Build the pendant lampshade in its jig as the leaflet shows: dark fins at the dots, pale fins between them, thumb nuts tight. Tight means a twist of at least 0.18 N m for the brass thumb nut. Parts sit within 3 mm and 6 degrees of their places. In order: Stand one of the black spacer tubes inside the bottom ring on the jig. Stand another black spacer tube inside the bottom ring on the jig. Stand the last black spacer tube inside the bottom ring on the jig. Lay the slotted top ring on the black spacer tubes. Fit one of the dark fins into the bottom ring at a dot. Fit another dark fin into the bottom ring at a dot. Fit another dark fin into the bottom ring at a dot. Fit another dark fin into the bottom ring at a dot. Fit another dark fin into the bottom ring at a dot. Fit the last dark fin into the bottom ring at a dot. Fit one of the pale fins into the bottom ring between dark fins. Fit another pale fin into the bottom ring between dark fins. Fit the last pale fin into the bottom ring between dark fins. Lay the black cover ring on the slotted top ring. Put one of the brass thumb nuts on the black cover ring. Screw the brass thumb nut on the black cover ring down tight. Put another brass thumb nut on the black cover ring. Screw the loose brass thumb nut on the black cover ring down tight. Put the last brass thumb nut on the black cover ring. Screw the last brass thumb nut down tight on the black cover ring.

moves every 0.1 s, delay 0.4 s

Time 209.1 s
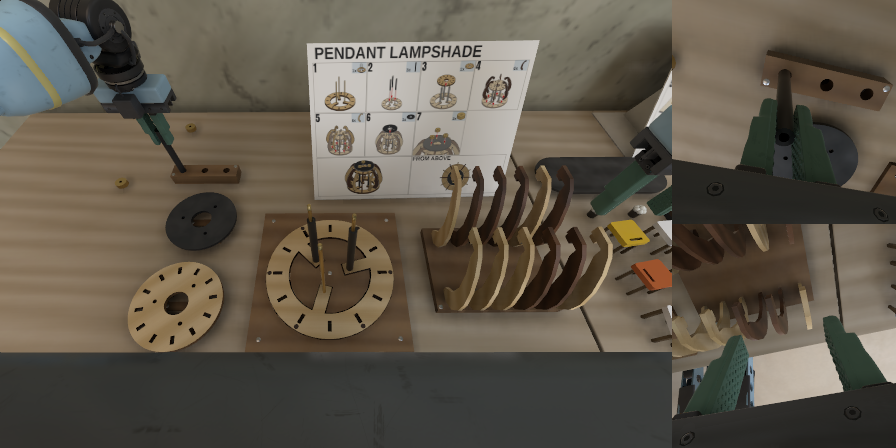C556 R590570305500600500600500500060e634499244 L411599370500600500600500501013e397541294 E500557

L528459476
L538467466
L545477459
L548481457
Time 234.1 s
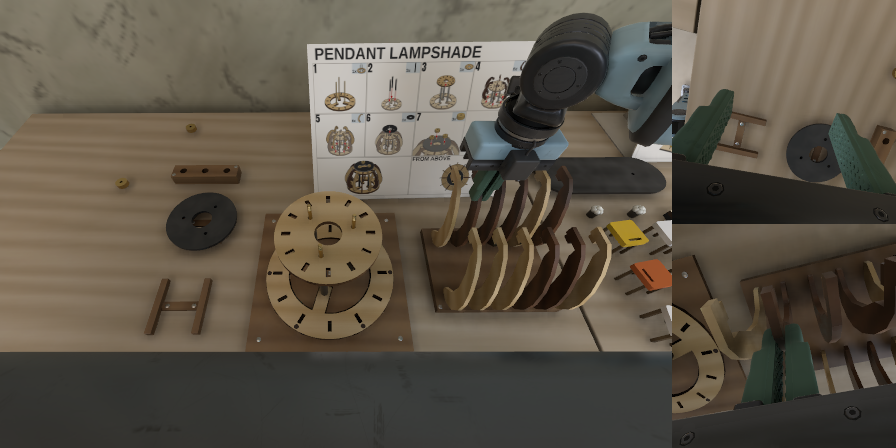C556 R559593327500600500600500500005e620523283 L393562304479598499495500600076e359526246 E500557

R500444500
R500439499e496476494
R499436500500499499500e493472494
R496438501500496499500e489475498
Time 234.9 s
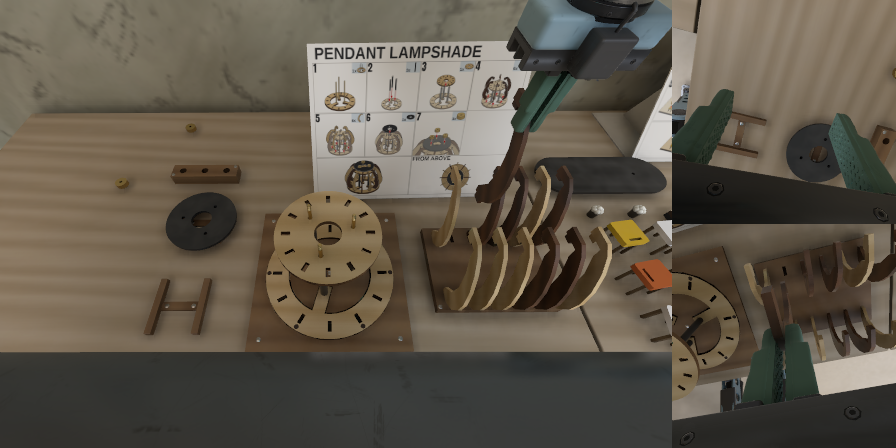C556 R558551327500600500600500503005e617506279 L393562305479598499495500600076e359526246 E500557

R464522507500453500500e478510520
R464522507500452500500e475508519
R464521507501452500500
R463521506501452501500
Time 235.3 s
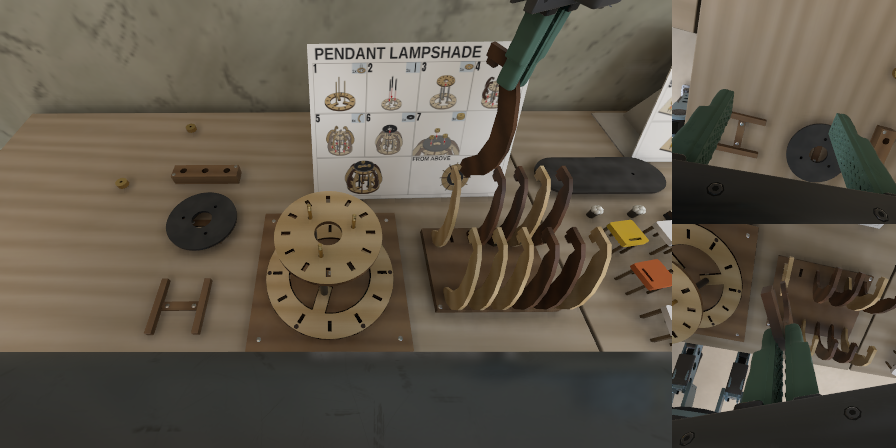C556 R545547330501600500582500558005e607505286 L393562305479598499495500600076e359526246 E500557

R464521507500453500500
R464521507500453500500e469512516
R463521506500452500500e469513514
R464521506501452500500e469514513
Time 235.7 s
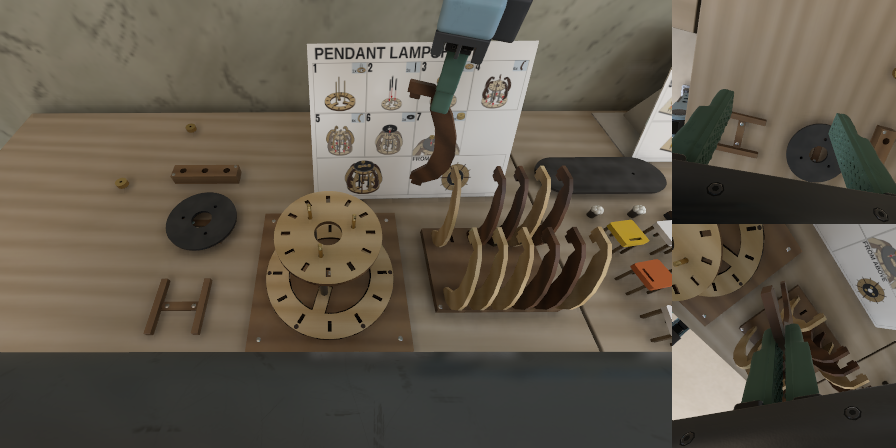C556 R529556333500600500521500598005e595510295 L393562304479598499495500600076e359526246 E500557

R464522507501452501500e468515511
R463521507500452501500e466514509
R463521507500452500500
R463521507501452500500
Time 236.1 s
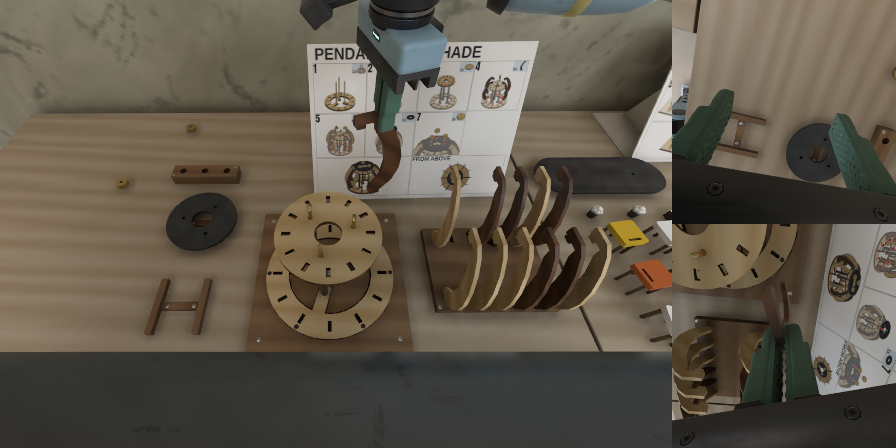C556 R513566335501600500451500587005e581517301 L393562305479598499495500600076e359526246 E500557

R464521507501452500500
R465521506501452500500e465513500
R468521500501452501500e470510499
R474520492500456501500
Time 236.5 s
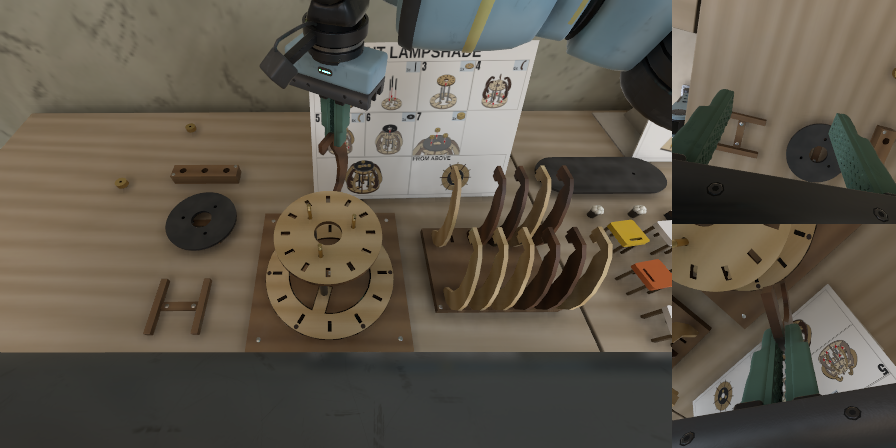C556 R496575338501600500405501532005e565524305 L393562304479598499495500600076e359526246 E500557

R491516479500469500500
R507510471500484500500
R511507478500494500500
R506508489
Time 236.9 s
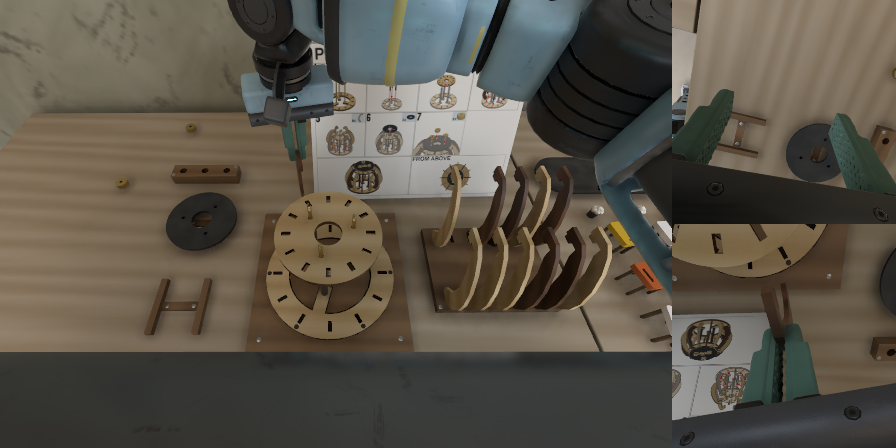C556 R482585338500600500407500462005e552530304 L393562305479598499495500600076e359526246 E500557

R502506496
hold
hold
hold
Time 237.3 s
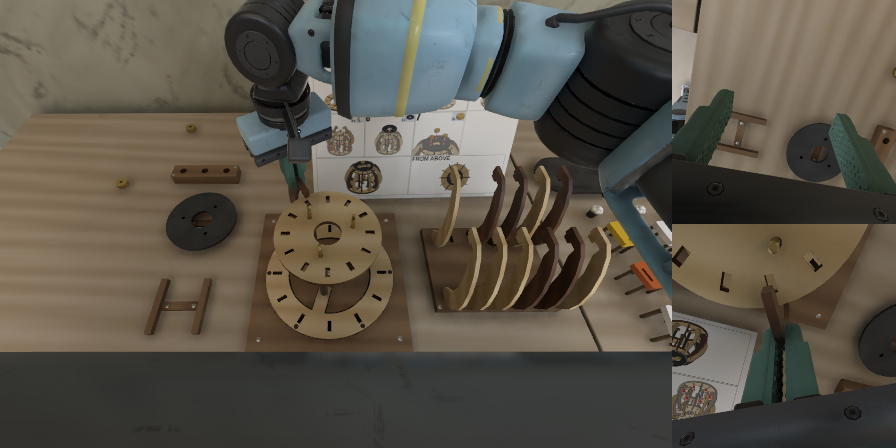C556 R485589329501600500414501449005e557532305 L393562305479598499495500600076e358526246 E500557

R500501500
R500503500
R501504500500501499500
R501505500
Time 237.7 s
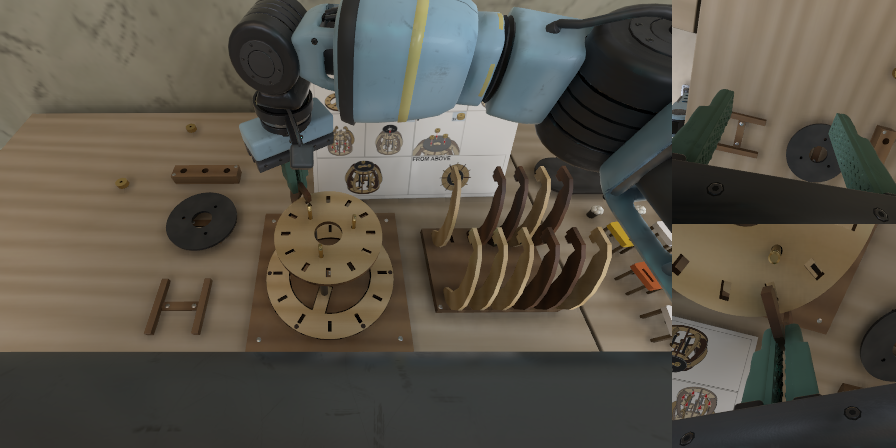C556 R485589329501600500414501449005e558532305 L393562305479598499495500600076e359526246 E500557

R500505500
R500505500
R500505500
R500506500
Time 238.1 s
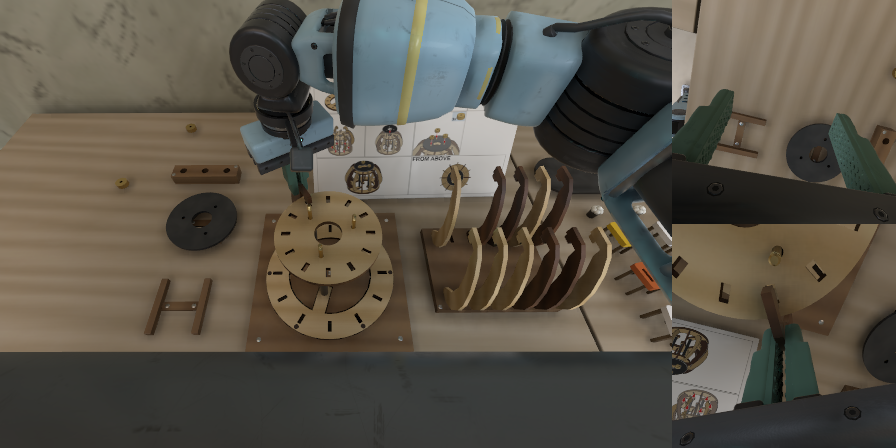C556 R485591329502600500414501450005e558533305 L393562305479598499495500600076e359526246 E500557

R500505500
hold
hold
R500500500
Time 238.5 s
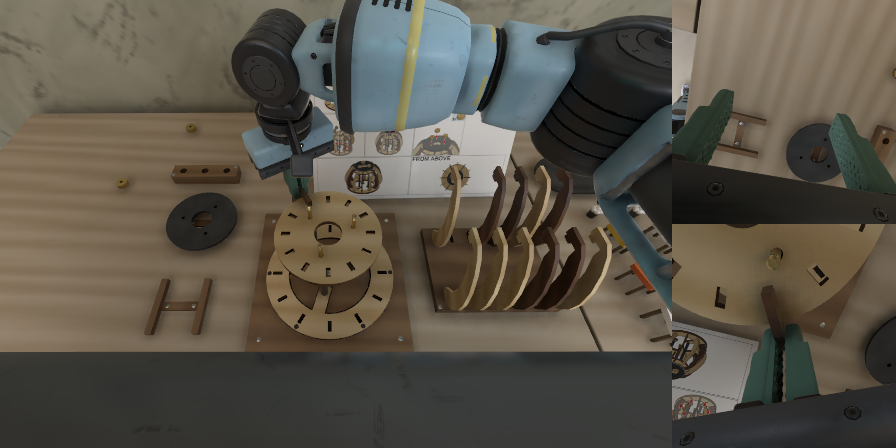C556 R485593329502600500414501450005e558534305 L393562305479598499495500600076e359526246 E500557

hold
hold
hold
R500500500500500500514
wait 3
R500497500
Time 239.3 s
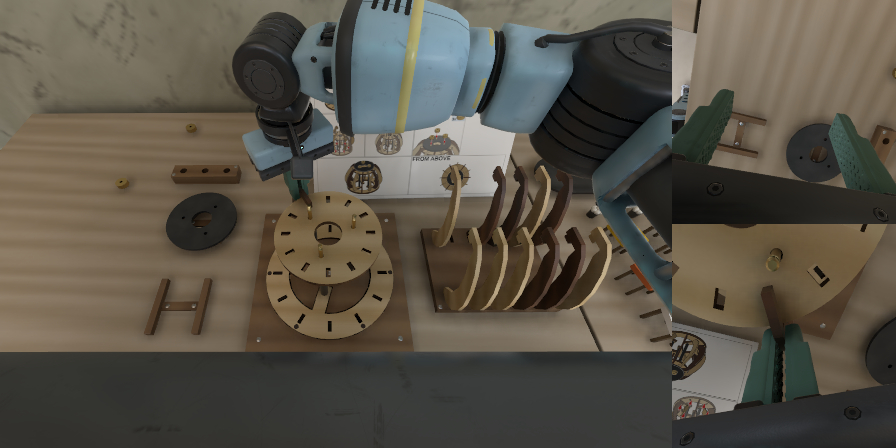C556 R485593329502600500414501450005e558534305 L393562305479598499495500600076e359526246 E500557

R500490500
R501478500
R504465500
R515462499500503501503
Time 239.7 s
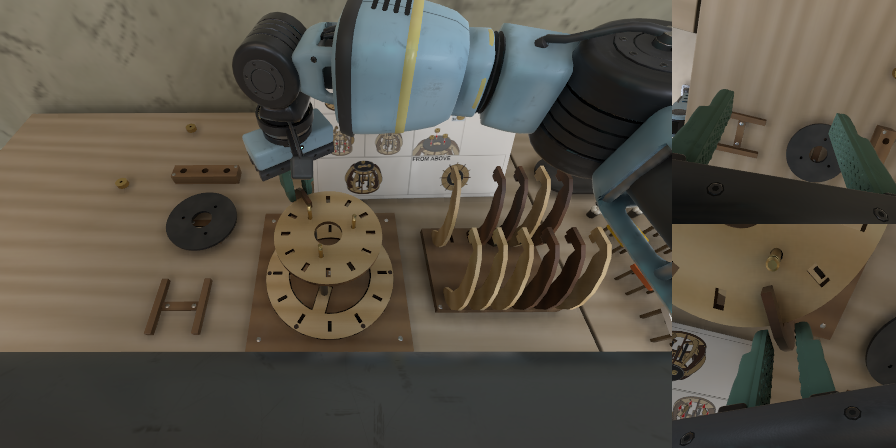C556 R485593329502600500414501450019e558534305 L393562305479598499495500600076e359526246 E500557

R538476499500507501500e540485498
R557490499500511500500e555492496
R564497499500513500500e559498492
R565499499500513500500e560501487
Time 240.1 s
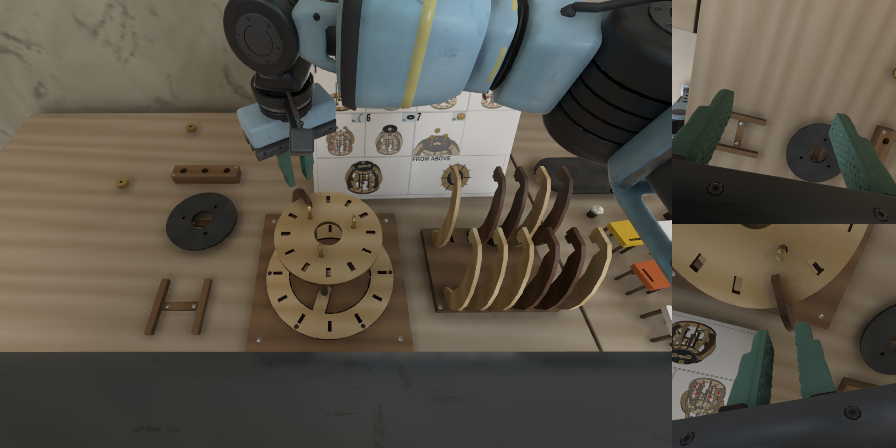C556 R488580329501600500413501451021e561528305 L393562305479598499495500600076e359526246 E500557

R564500499499512500500e558500482
R564501499499512500500
R564500499500513500500
R564500499500513500500
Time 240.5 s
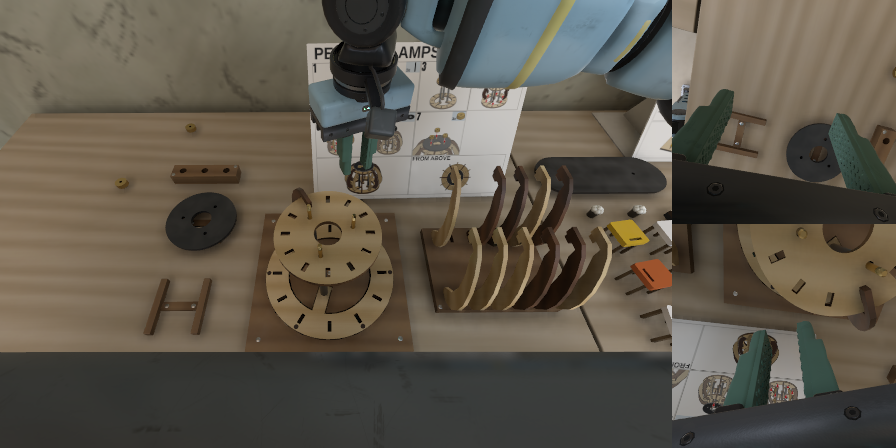C556 R515577329500600501405501468022e587526302 L393562305479598499495500600076e359526246 E500557

R564500499499512500500e546502468
R558502498499510500500e537502470
R548507499500507499500e529504474
R536511500500504499500
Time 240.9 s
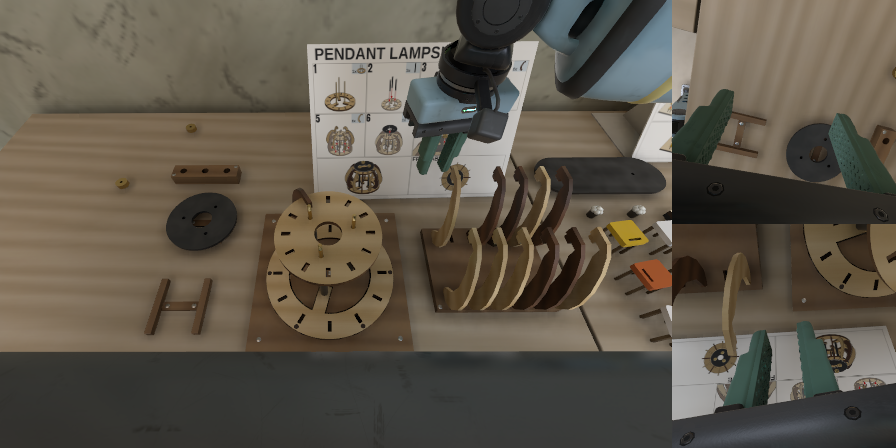C556 R543577328500600501401500487022e611528291 L393562305480598499495500600076e359526246 E500557

R521511500500502500500
R510507500
R504503500
hold
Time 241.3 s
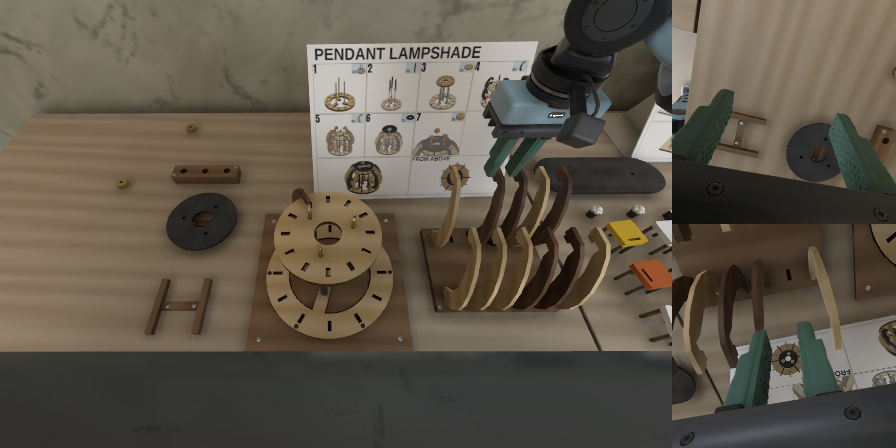C556 R565580328500600500400500498022e624530279 L393562305479598499495500600076e359526246 E500557

hold
R500506501
R501514502500501500500
R501521501
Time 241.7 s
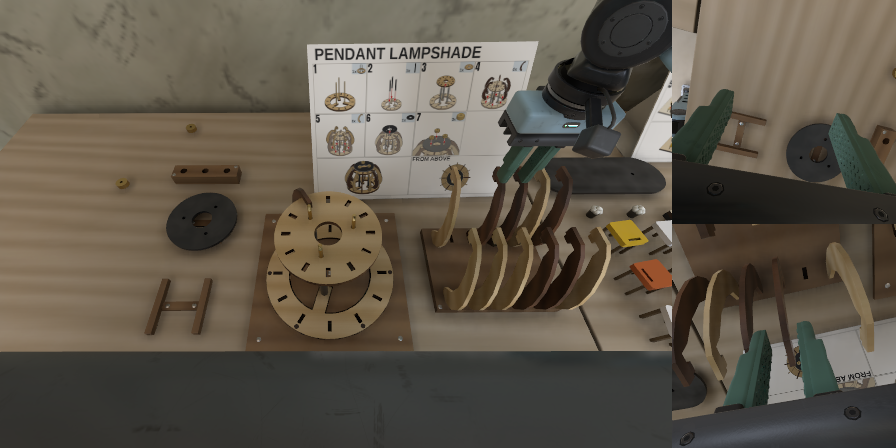C556 R568582328500600500400500499022e626531277 L393562305479598499495500600076e359526246 E500557

R501522500
R500518500
R500511500500500500478
R500505500
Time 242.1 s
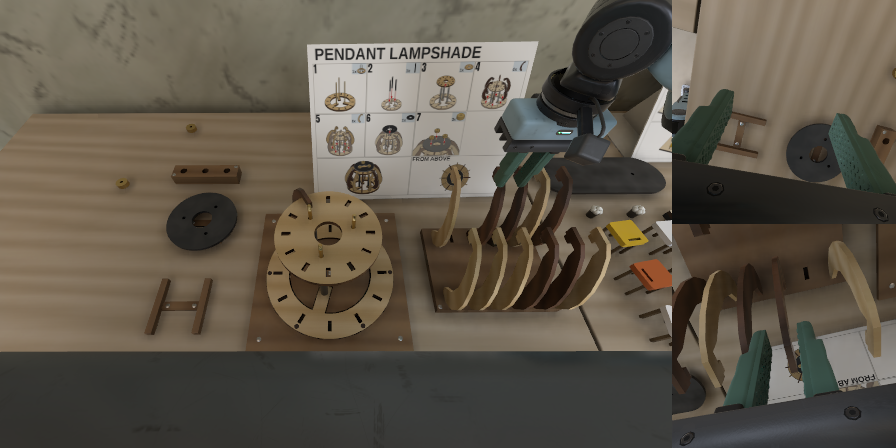C556 R568588328500600500400500500022e626533277 L393562305479598499495500600076e359526246 E500557

hold
hold
R500499500
R500491500
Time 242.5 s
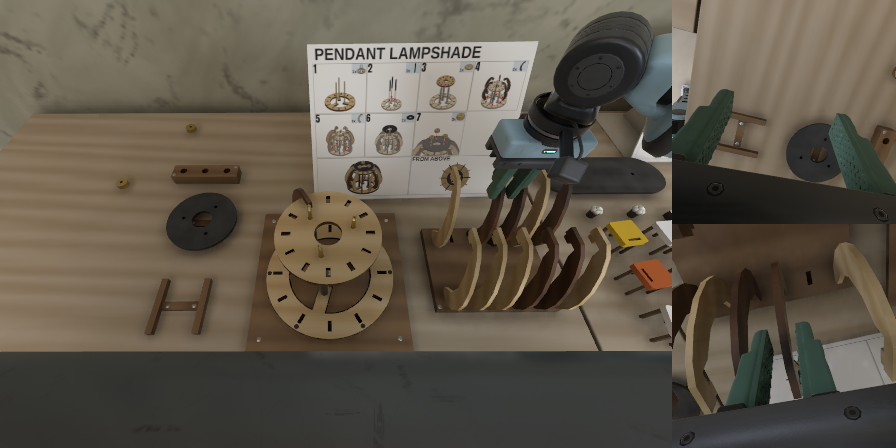C556 R568593328500600500400500500006e626536277 L393562305479598499495500600076e359526246 E500557

R500480500
R500465500e499484500
R500453500e497477501
R500443500
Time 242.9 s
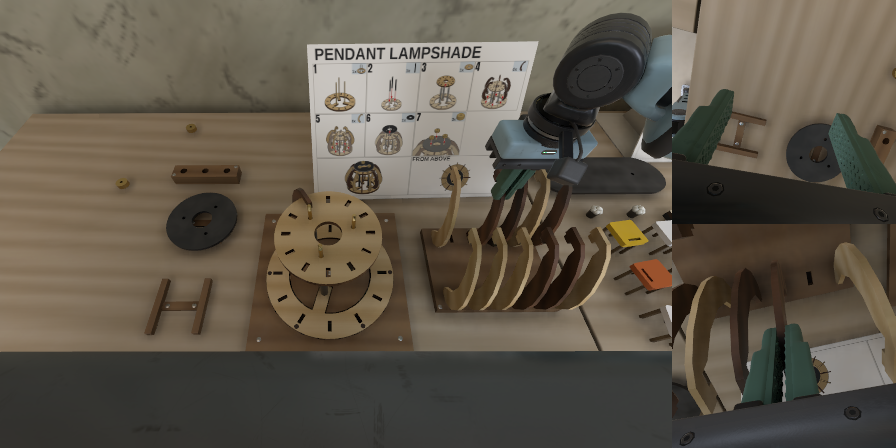C556 R568591328500600500400500500005e626535277 L393562305479598499495500600076e359526246 E500557

R499437500
R492436499500503499500
R483441496499508499500e483470509
R464458493499516500500e476471514
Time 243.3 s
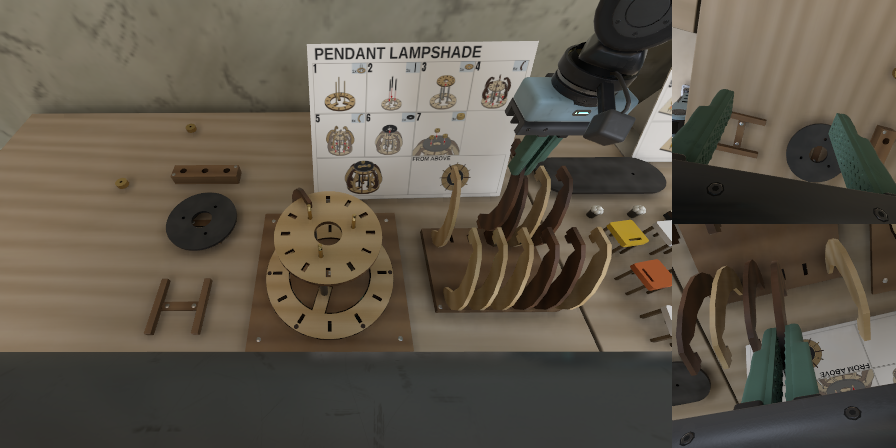C556 R568571328500600500400500500005e626527277 L393562304479598499495500600076e359526246 E500557

R447476490500524500500
R438491488500528500500
R435496487500529501500e460482521
R435498487499530501500e456481519
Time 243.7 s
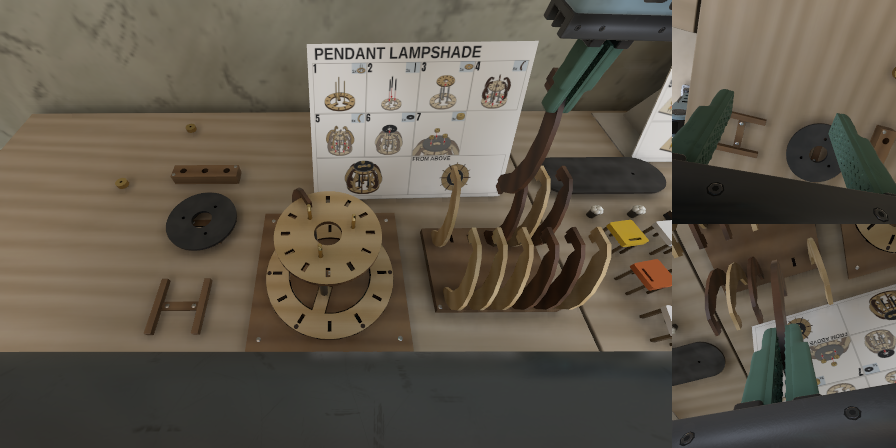C556 R560547327500600500401500513005e618515281 L393562305479598499495500600076e359526246 E500557

R435497487500530500500e452481517
R436497487500530500500e449482514
R436498487500530501500e448483510
R436499487500530501500e444485507
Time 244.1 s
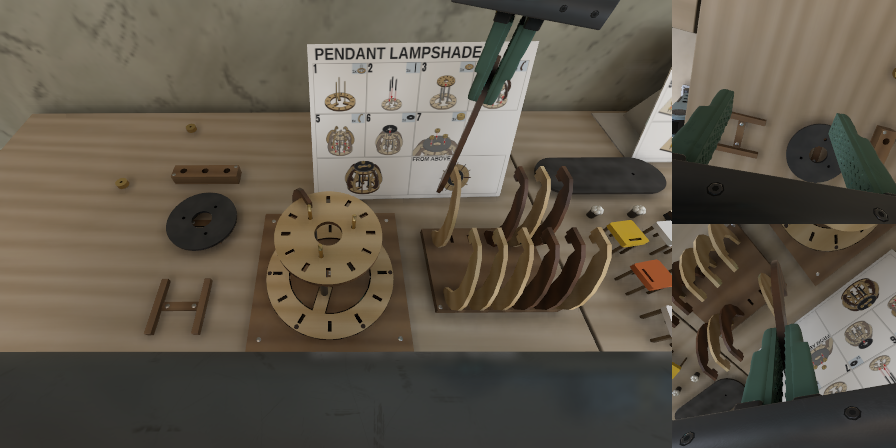C556 R532544321500600500416500554005e600506291 L393562305479598499495500600076e359526246 E500557

R435498487500530501500e442485502
R435498487500530501500e440489499
R438501488500529500500e441492495
R446517489500525500500e448499495
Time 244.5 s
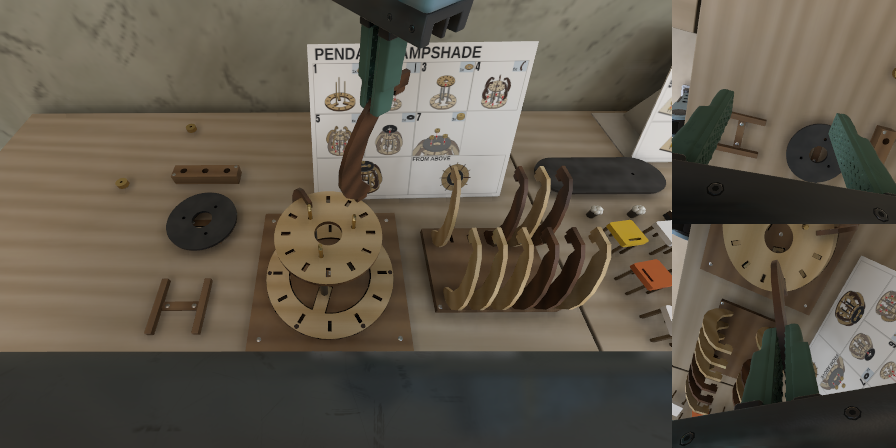C556 R503543315501600500448500585005e577499295 L393562305479598499495500600076e359526246 E500557

R458534491500520501500
R478550495500513501500
R496558499e497523511
R504561501e503524512
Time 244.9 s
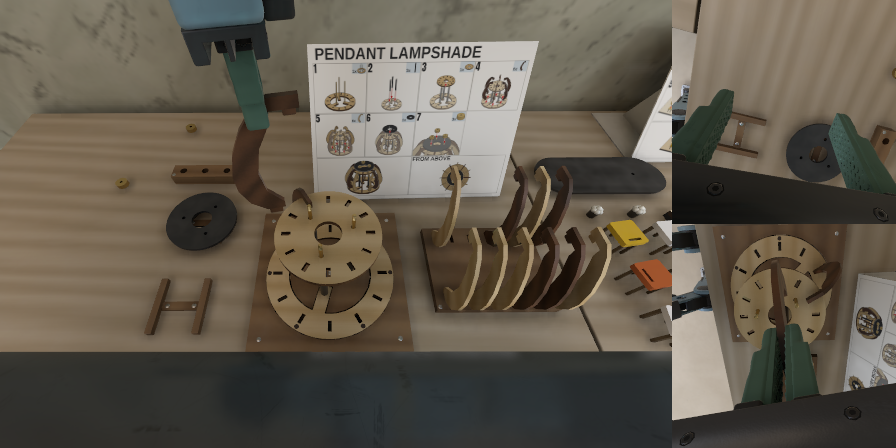C556 R476545309501600500488500599005e551495293 L393562305479598499495500600076e359526246 E500557

R506559501500500500500e502525511
R505552500e500523509
R504543500e499520507
R504528500
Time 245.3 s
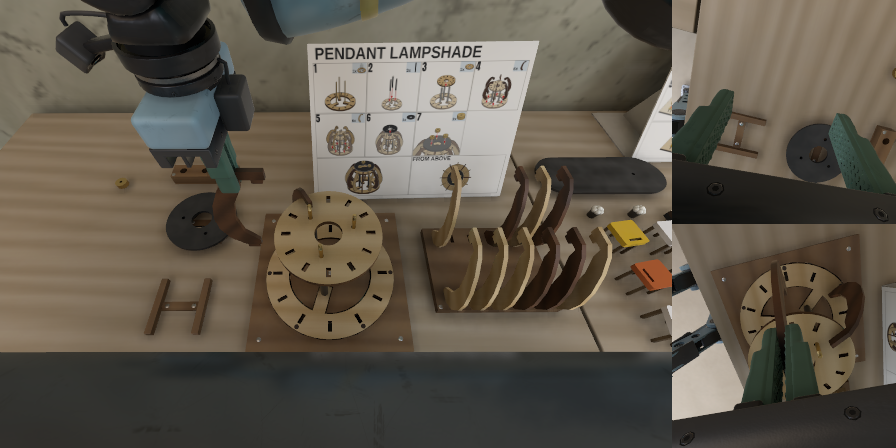C556 R471570308500600500499500600005e546505297 L393562305479598499495500600076e359526246 E500557

R505517499
R504506500
hold
hold
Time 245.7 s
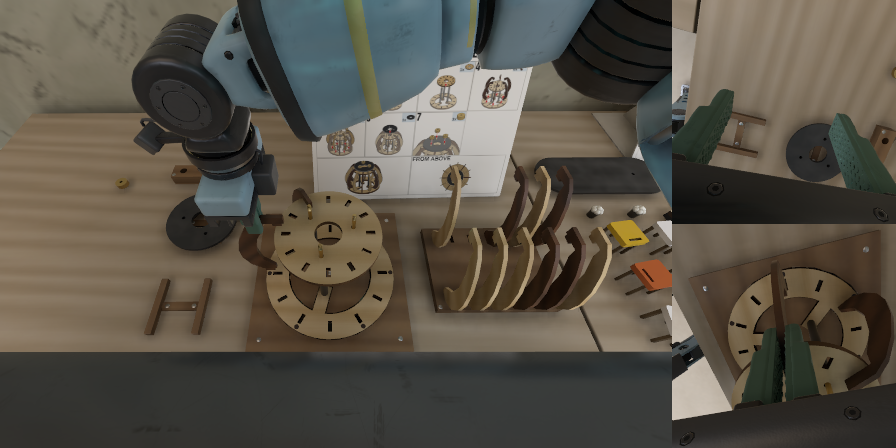C556 R473588308501600500499500600005e547513300 L393562304479598499495500600076e359526246 E500557

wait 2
R501500500501500500500
R502502501
R501504501
R500505500
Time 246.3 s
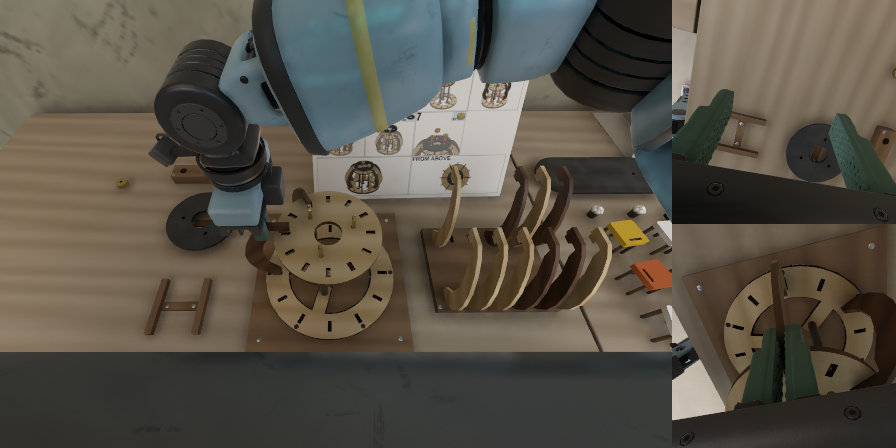C556 R474590308501600500499500600005e547514301 L393562304479598499495500600076e359526246 E500557

R500506499
R500500500
hold
hold
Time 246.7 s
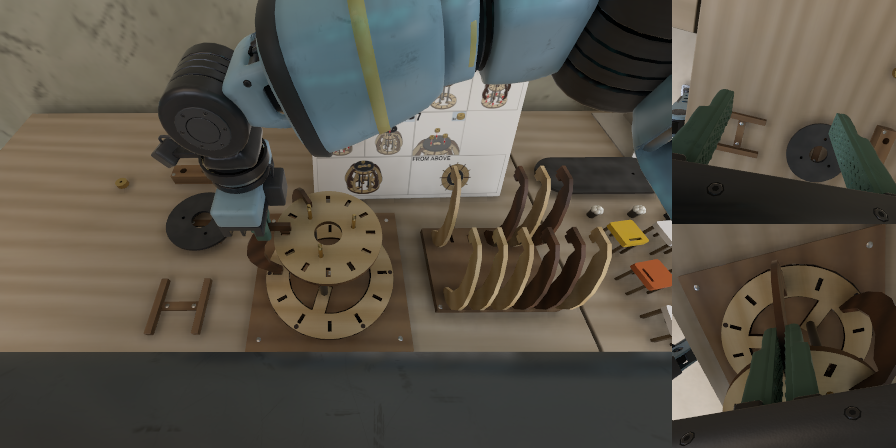C556 R474591308501600501499499600005e547514301 L393562305479598499495500600076e359526246 E500557

hold
hold
hold
R500500499
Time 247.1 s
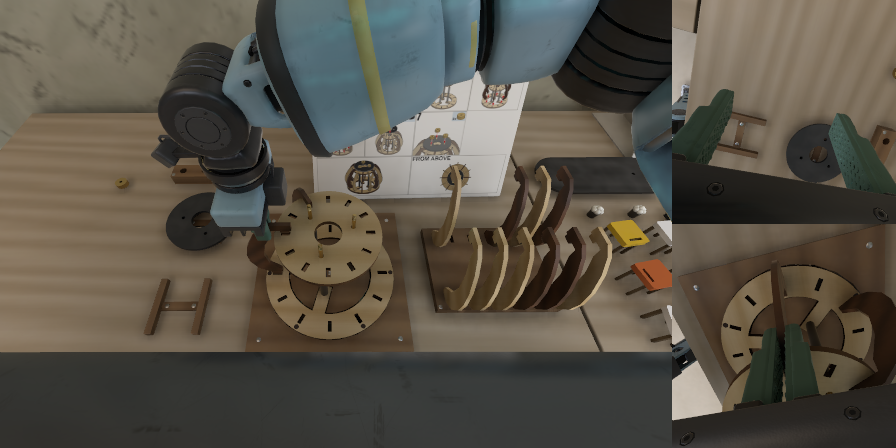C556 R474591308500600501499499600005e548514301 L393562304479598499495500600076e359526246 E500557

R500499499
R500499499
R500501499500499500500
R500504500
R500505500
R500505500
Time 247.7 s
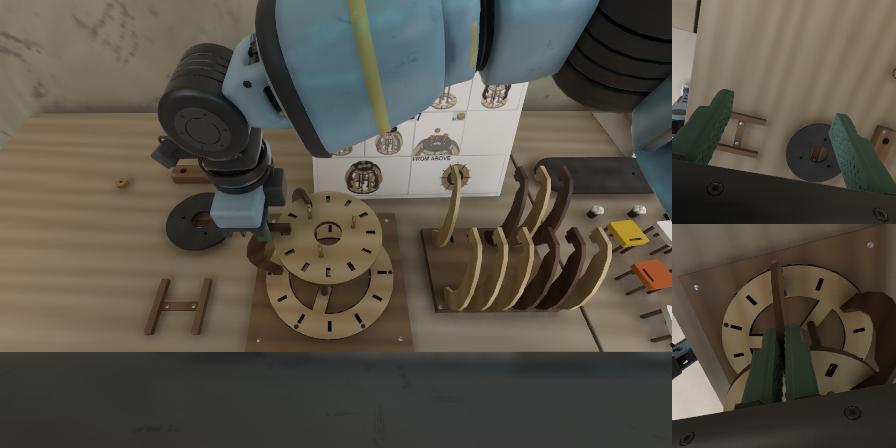C556 R474590308501600501499499600005e548514301 L393562304479598499495500600076e359526246 E500557

R500505500
R500505500
R500503500
hold
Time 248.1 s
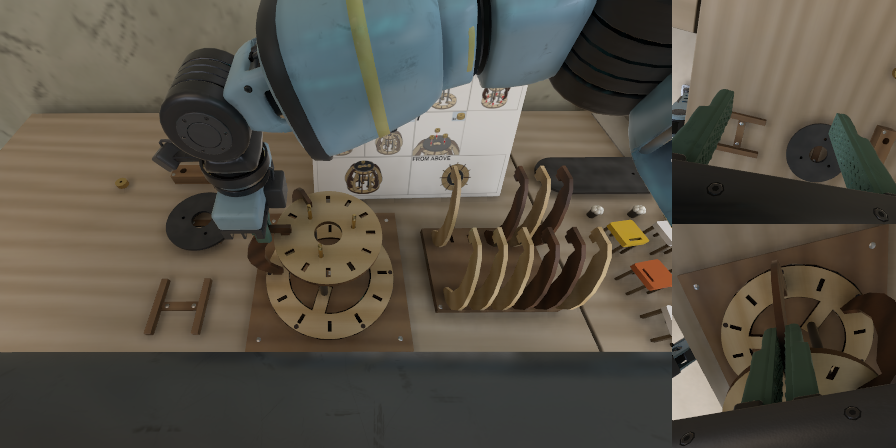C556 R474592308501600501499499600005e548515301 L393562304479598499495500600076e359526246 E500557

hold
R500502500500500500514
hold
hold
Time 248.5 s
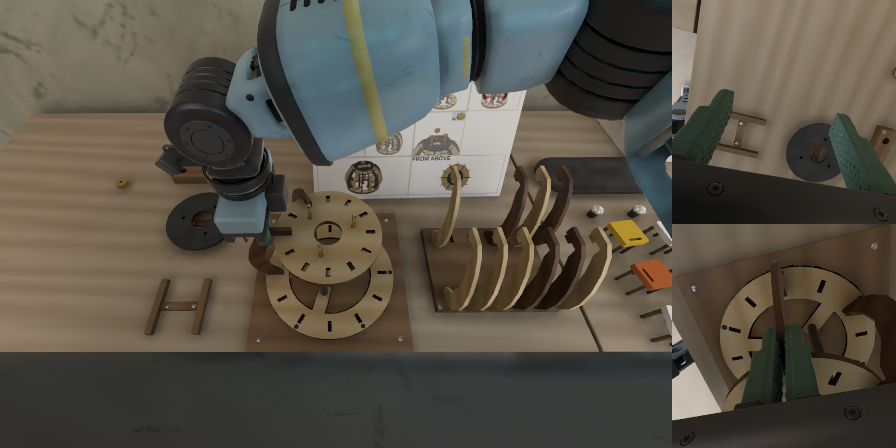C556 R474593308501600501498499600005e547516301 L393562305479598499495500600076e359526246 E500557

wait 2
R500500500
R500494500
R500485500
R503473500500502500500
R508460499500504500500e512475494
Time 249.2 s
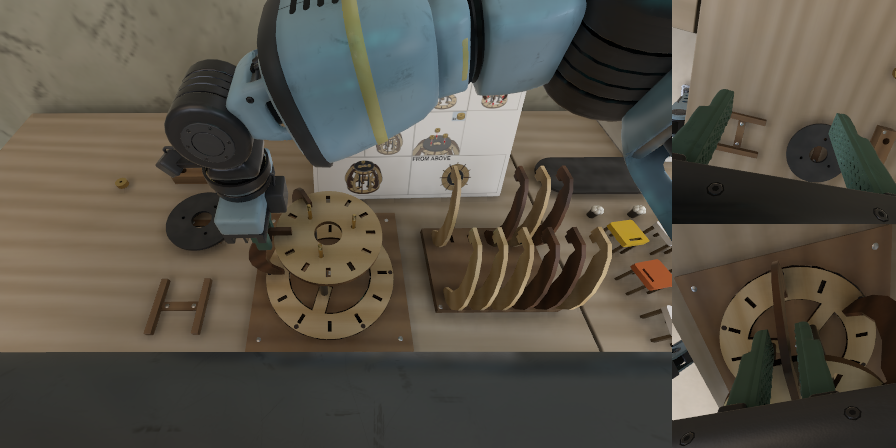C556 R474594308501600501498499600019e547516301 L393562304479598499495500600076e359526246 E500557

R523463497499511500503e526473494
R547480496499522500500e546478496
R563495494500529500500e560482494
R568499494500531500500e563484489
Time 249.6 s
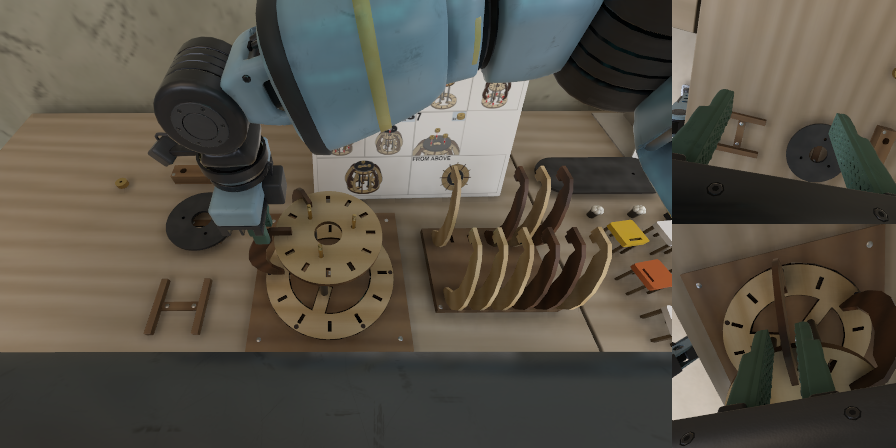C556 R475585308501600501501499600019e550510300 L393562304479598499495500600076e359526246 E500557

R569501493499531500500e564490485
R567500493499531500500e563492480
R567500493500532500500e562494474
R568500493500532500500e561497468
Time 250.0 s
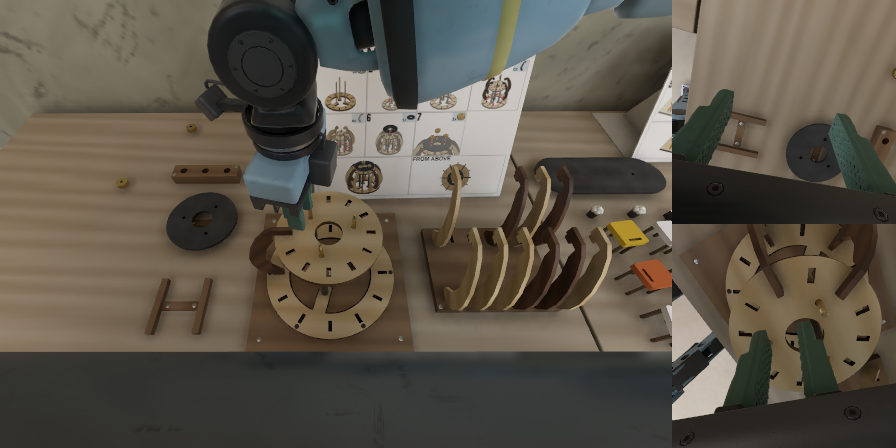C556 R496577306500600501534499594022e574501297 L393562305479598499495500600076e359526246 E500557

R568501493499531499500e564512467
R567500494499531499500e563523464
R568501494499532500500e562533458
R568500494500532500500e556533451
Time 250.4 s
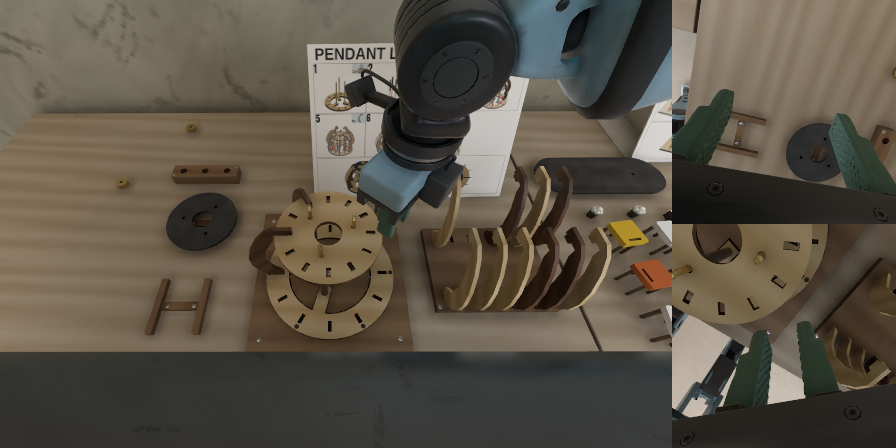C556 R526577303499600501574500567022e602499286 L393562305480598499495500600076e359526246 E500557

R562504495500526499500e544534454
R552510496499518499500e533532460
R538512497499511499500
R523511498
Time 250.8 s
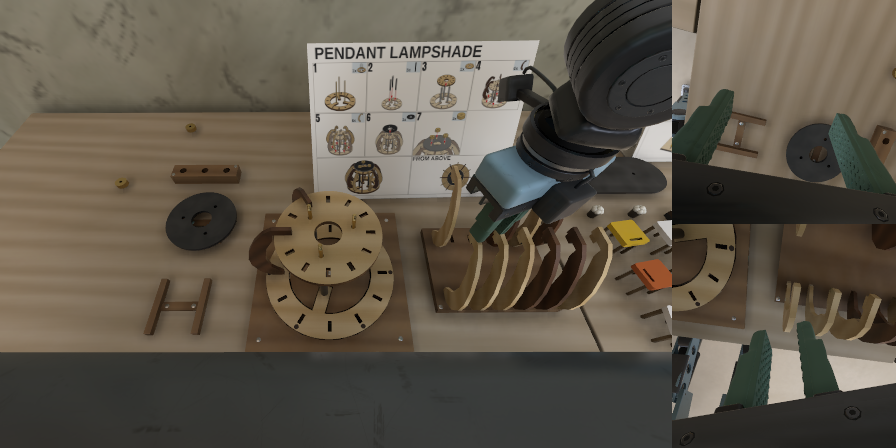C556 R556577300499600500597501526022e629511267 L393562304480598499495500600076e359526246 E500557

R510507499
R503503500
hold
hold
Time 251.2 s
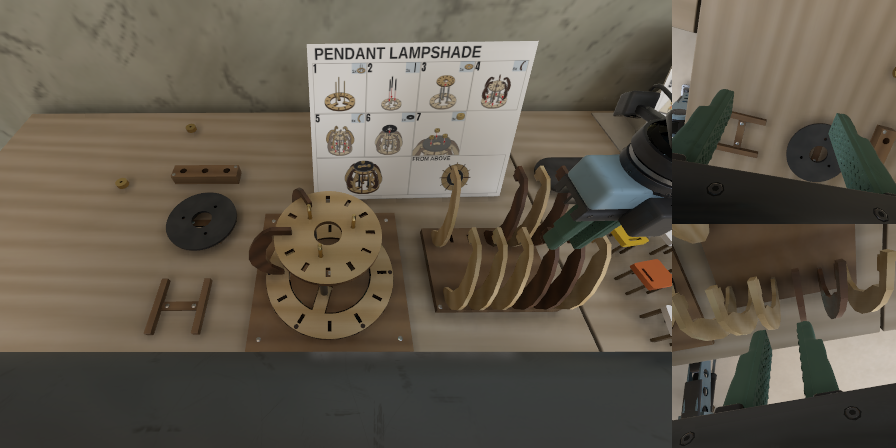C556 R576581298499600500600501501022e640522253 L393562304479598499495500600076e359526246 E500557

hold
R500507499500501500500
R500514499
R500520499500501500500
R500522499
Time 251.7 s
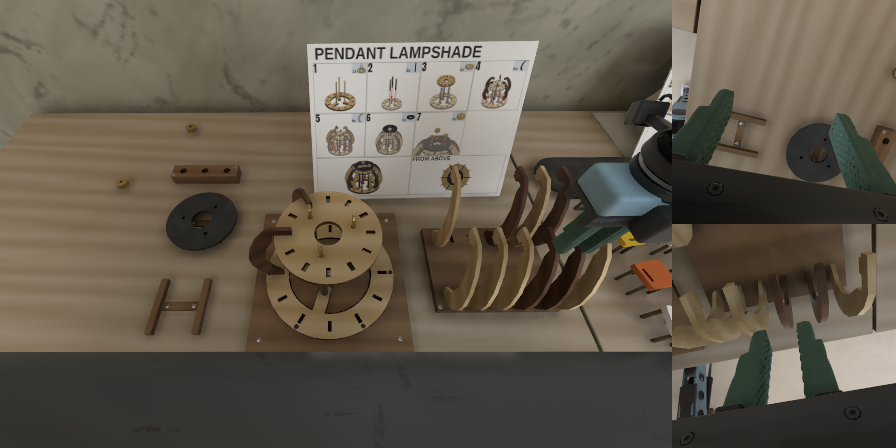C556 R577582298500600500600500502022e640522253 L393562305479598499495500600076e359526246 E500557

R500517500
R500510500500500500478
R500505500
R500502500
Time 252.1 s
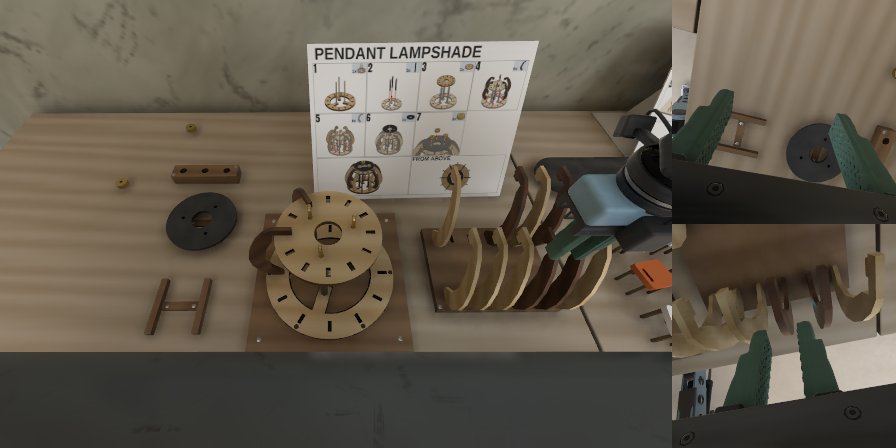C556 R577589298500600500600500500022e640525254 L393562305479598499495500600076e359526246 E500557

hold
R500499500
R500491500
R500480500
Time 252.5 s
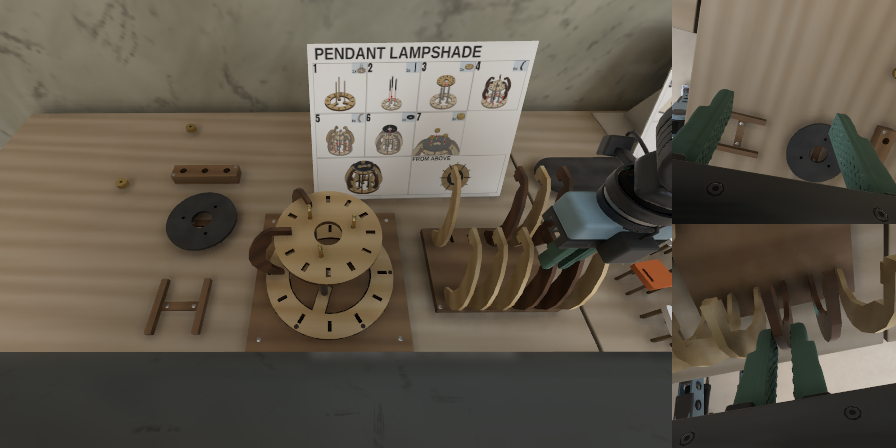C556 R577593298500600500600500500005e640526254 L393562305479598499495500600076e359526246 E500557

R500466500
R500453500e499483495
R500443500e498483497
R500437500e496485501
